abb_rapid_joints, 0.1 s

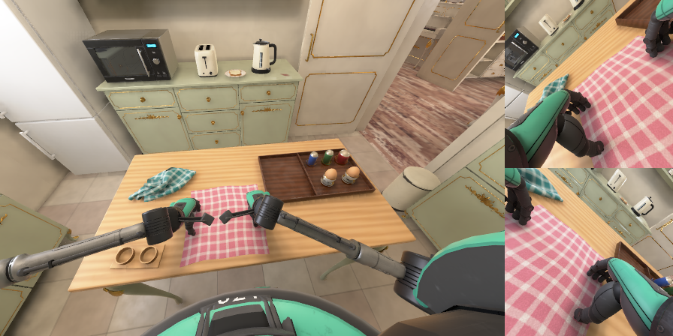R joints 15 32 -54 119 -1 -79 58, 374 -56 14, 0 0 -100, 100 5 0, 69, tips 15 5 125, 21 89 126, 4 89 125, -13 90 122, -28 92 108. L joints 44 59 -84 125 14 -65 79, 374 147 15, -1 -1 -100, -100 6 1, 70, tips 15 -4 124, 21 -89 125, 4 -90 125, -12 -90 122, -27 -90 109. Torso joints 368. Base. Head -8 46. Camera 89 -11 565, 67 -10 -74, -14 -99 0
T_ROB_R: MoveAbsJ [14.8,31.5,-53.7,118.9,-1.2,-78.8,57.7], vmax, fine, tool0;
T_ROB_R: g_MoveTo 69.2;
T_ROB_R: Set_thumb [15.1,4.7,124.6];
T_ROB_R: Set_index [21.2,88.9,125.6];
T_ROB_R: Set_middle [4.1,88.8,124.7];
T_ROB_R: Set_ring [-12.5,89.8,121.7];
T_ROB_R: Set_little [-27.6,91.7,108.3];
T_ROB_L: MoveAbsJ [44.5,58.9,-83.5,124.7,13.6,-64.6,78.7], vmax, fine, tool0;
T_ROB_L: g_MoveTo 70.4;
T_ROB_L: Set_thumb [15.3,-4.0,124.0];
T_ROB_L: Set_index [21.2,-89.1,125.2];
T_ROB_L: Set_middle [4.1,-89.8,125.2];
T_ROB_L: Set_ring [-12.3,-89.8,121.5];
T_ROB_L: Set_little [-27.4,-90.1,108.9];
Set_torso [367.8];
Set_base [0.0,0.0,0.0];
Set_head [-8.0,46.1];

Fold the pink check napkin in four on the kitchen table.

T_ROB_R: MoveAbsJ [14.8,31.5,-53.6,118.5,-0.6,-78.8,57.6], vmax, fine, tool0;
T_ROB_R: g_MoveTo 70.7;
T_ROB_R: Set_thumb [15.3,3.9,124.6];
T_ROB_R: Set_index [21.2,89.9,125.6];
T_ROB_R: Set_middle [4.1,90.0,125.3];
T_ROB_R: Set_ring [-12.6,90.3,121.8];
T_ROB_R: Set_little [-28.0,91.4,108.2];
T_ROB_L: MoveAbsJ [44.3,58.6,-83.6,124.2,13.5,-64.3,78.7], vmax, fine, tool0;
T_ROB_L: g_MoveTo 70.5;
T_ROB_L: Set_thumb [15.2,-3.9,123.9];
T_ROB_L: Set_index [21.2,-88.8,125.1];
T_ROB_L: Set_middle [4.1,-89.6,125.2];
T_ROB_L: Set_ring [-12.4,-89.6,121.5];
T_ROB_L: Set_little [-27.4,-91.9,108.4];
Set_base [-0.1,0.1,0.0];
